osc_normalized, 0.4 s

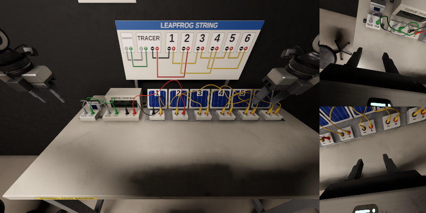R 463 -385 215, 27 0 -96, 0 -100 0, 58. L 470 390 219, 26 0 -96, 0 -100 0, 59. Base. Head 0 37. Camera 127 0 440, 80 0 -60, 0 -100 0

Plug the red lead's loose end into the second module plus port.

[-0.006, -0.022, 0.010, 0.004, 0.013, 0.001, -0.06, 0.000, 0.000, 0.000, 0.000, 0.000, 0.000, -0.08, 0.000, 0.000, 0.000, 0.000, 0.000]
